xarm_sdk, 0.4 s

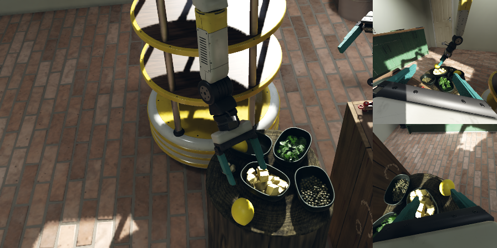R 700 63 116, 55 27 -79, 44 -90 0, 94. L 450 417 326, 63 -72 -28, -77 -53 -36, 110. Camera 1503 -48 1166, -70 -4 -72, 3 100 -9
right.set_servo_cartesian([699.6, 63.4, 116.2, -179.6, -37.6, 26.1])
right.set_gripper_position(728)
left.set_servo_cartesian([450.0, 417.3, 325.7, -127.7, -63.1, -104.2])
left.set_gripper_position(850)

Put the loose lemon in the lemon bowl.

right.set_servo_cartesian([729.1, 25.6, 106.6, -179.8, -37.0, 20.1])
left.set_servo_cartesian([450.1, 417.3, 325.6, -127.5, -63.1, -104.4])
